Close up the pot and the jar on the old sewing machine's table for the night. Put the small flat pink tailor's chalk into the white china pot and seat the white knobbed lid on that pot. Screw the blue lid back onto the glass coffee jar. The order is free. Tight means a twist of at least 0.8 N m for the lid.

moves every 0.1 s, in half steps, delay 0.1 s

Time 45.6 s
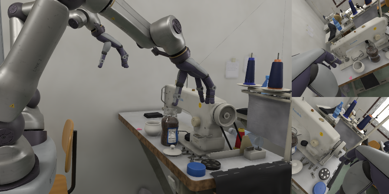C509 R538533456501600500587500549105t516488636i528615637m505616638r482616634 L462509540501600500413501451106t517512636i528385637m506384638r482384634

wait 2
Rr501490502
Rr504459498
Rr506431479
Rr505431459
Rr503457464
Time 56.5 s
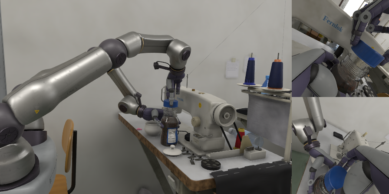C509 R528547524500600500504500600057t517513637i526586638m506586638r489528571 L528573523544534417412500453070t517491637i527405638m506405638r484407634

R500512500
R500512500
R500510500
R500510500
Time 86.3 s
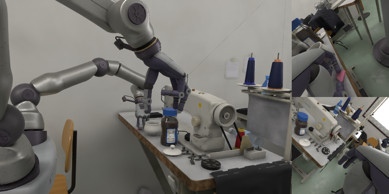C509 R513530414500600500585500552081t516503637i527600638m505600638r489530588 L495598578500600500471500596002t517468612i525431614m506468580r489472571

L506464489500496500500t501494498i500507497m500500499
L513452479498492501500
L526438463498486501500
L542434450497480499500
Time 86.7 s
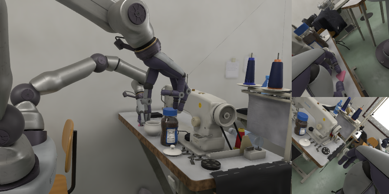C509 R513530414500600500585500552081t516503637i527600638m505600638r489530588 L498588573499600499465501594001t517467613i525431615m505468579r489472571

L555440440500478500500
L564454436503478501500
L567464444502480499500
L560478457499482498500
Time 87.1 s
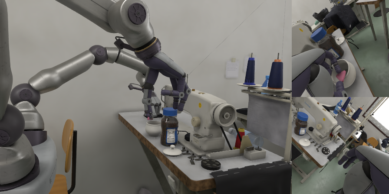C509 R513530414500600500585500552081t516503637i527600638m505600638r489530588 L511577560500600500450500587001t517467613i525431615m505468579r489472571

L544492471500488500500
L527502482500494500500i499508495
L513502495
hold
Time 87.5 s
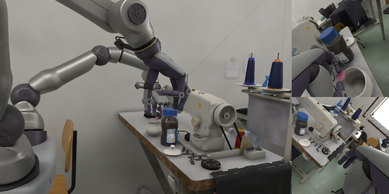C509 R513530414500600500585500552081t516503637i527600638m505600638r489530588 L518576555499600500445500584001t517467613i525431615m505468579r489472571

hold
L498502501
L496504500
L491506499
L485510500502498499500
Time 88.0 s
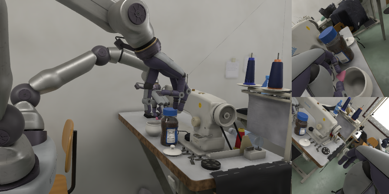C509 R513530414500600500585500552081t516503637i527600638m505600638r489530588 L517577555500600500445500584001t517467613i525431615m505468579r489472571

L481514501
L483516501
L487518501
L494514500
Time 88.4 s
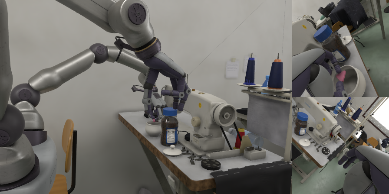C509 R513530414500600500585500552081t516503637i527600638m505600638r489530588 L513581556500600500444500583001t517467613i525431615m505468579r489472571

L498510501
hold
Lt500496499i499506496
Lt500499500i500502499
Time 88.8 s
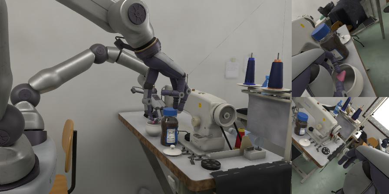C509 R513530414500600500585500552081t516503637i527600638m505600638r489530588 L513581556500600501444500583002t517467613i525431615m506468579r489472571

Lt500501500i500499500
Lt500502500i500498500
Lt500503501i500497500
Lt500505501i500494500m500499507r500500506
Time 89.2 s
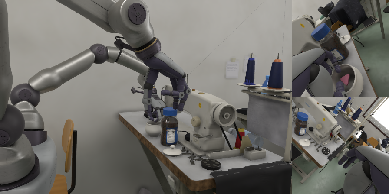C509 R513530414500600500585500552081t516503637i527600638m505600638r489530588 L513581556500600501445500583004t517469613i525429615m505468579r489472571

Lt500508502i501491499m500498510r500499510
Lm500498510r500499512
Lt500504501m500497510r500498510
Lm500497509r500498508
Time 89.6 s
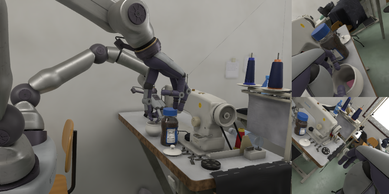C509 R513530414500600500585500552081t516503637i527600638m506600638r489530588 L513581556500600501445500583017t517476615i526421614m505466590r489471583

Lm500498508
L500490500r500499503
L500478500m500499502
L500460500m500499501
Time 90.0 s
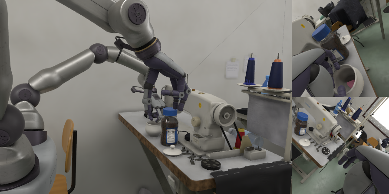C509 R513530414500600500585500552081t516503637i527600638m506600638r489530588 L513579556500600500444500583018t517477615i526420614m505464598r489469588

L502448499
L502454499
L500472500
L498486501
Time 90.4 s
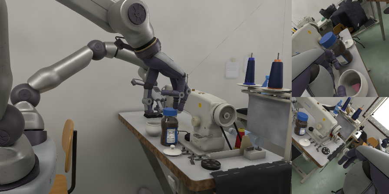C509 R513530414500600500585500552081t516503637i527600638m505600638r489530588 L513570556500600501445500583019t517477615i526420614m505463598r489469588

L500496500
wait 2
Li500500501
Lt501502504i500496508m500498505
Lt504510515i501485520m500487517
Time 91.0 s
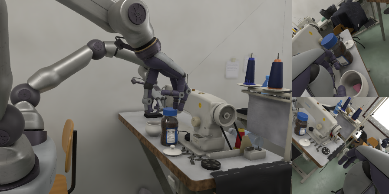C509 R513530414500600500585500552081t516503637i527600638m506600638r489530588 L513569556500600501444500583019t517477615i526420615m506463599r489469588

Lt501522520i502472522m500461534
Lt499531516i503469514m500431534
Lt498525507i501483505m500437522
Lt499514500m500459506
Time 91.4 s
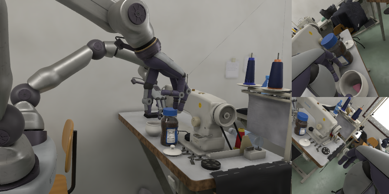C509 R513530414500600500585500552081t516503637i527600638m506600638r489530588 L513570556500600501445500583097t518507637i528387638m505402639r489469588

Lt499505499i500498499m500482499
hold
hold
L495494493502496499500t499496501i500504501m500503500
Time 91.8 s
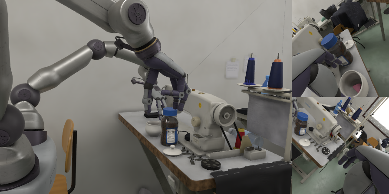C509 R513530414500600500585500552081t516503637i527600638m506600638r489530588 L513570556500600501445500583106t517512636i528386637m506384638r489469588

L489486483504492500500t500490501i499511501m500509500
L476472469507484501500t500488501i499515501m500512500
L463464453510476502500t500488500i499512500m500512500
L454458432510468504500t500490500i499511500m500512500
